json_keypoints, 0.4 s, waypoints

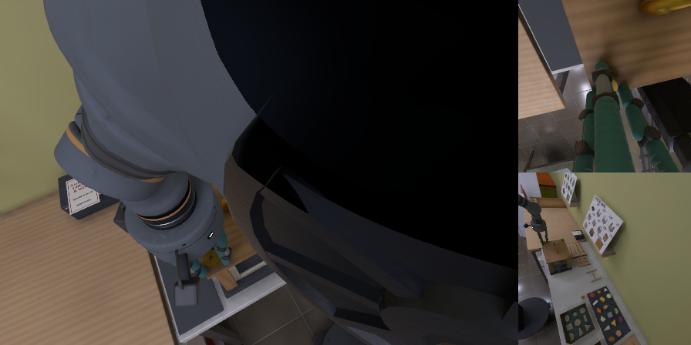R 373 315 212, -1 0 -100, 49 -87 0, 35. Base. Camera 192 273 670, 53 -19 -82, -46 -89 -9
{"arm": {"points": [373.6, 315.7, 331.8, 359.5, 339.2, 211.9, 386.4, 291.7, 211.8]}, "base": [0.0, 0.0, 0.000]}

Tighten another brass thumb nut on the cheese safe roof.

{"arm": {"points": [373.9, 315.6, 331.7, 368.6, 324.1, 211.7, 378.1, 306.5, 211.7]}}
